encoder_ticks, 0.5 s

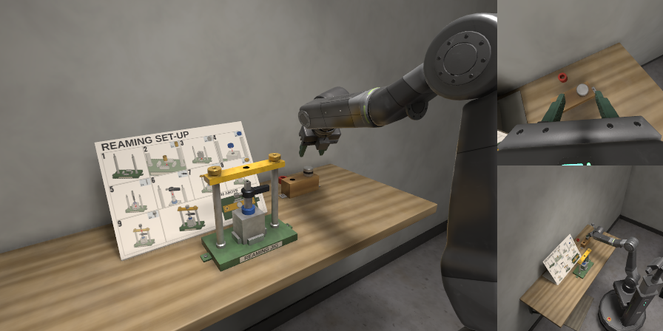R joints -40 23 78 -16 42 26, 592 310 155, 58 24 -78, 38 -92 0, 57. Torso joints 257. Base. Camera -289 275 435, 90 26 -35, 26 -96 -4
1593,2315,2934,1864,2527,2343,57,257,0,0,2048

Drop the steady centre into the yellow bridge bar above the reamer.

1648,2353,2946,2040,2394,2059,57,257,0,0,2048
